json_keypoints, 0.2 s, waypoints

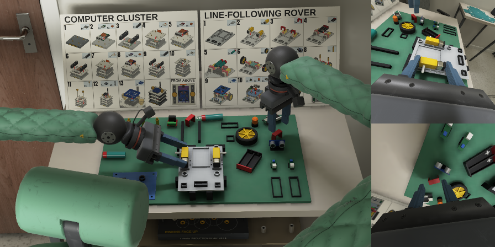R 809 -276 67, 0 0 -100, -79 61 0, 43. L 639 -32 65, 17 -87 -47, -98 -19 1, 63. Camera -556 -355 1190, 75 19 -64, 21 -98 -4
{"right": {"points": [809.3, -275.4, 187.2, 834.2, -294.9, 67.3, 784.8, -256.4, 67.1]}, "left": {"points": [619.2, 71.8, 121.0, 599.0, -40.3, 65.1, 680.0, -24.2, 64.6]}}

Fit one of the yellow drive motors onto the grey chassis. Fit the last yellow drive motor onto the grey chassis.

{"right": {"points": [809.5, -275.0, 187.1, 834.3, -294.5, 67.2, 784.9, -256.0, 67.1]}, "left": {"points": [618.3, 71.3, 117.2, 603.1, -39.6, 60.8, 674.5, -25.6, 60.9]}}
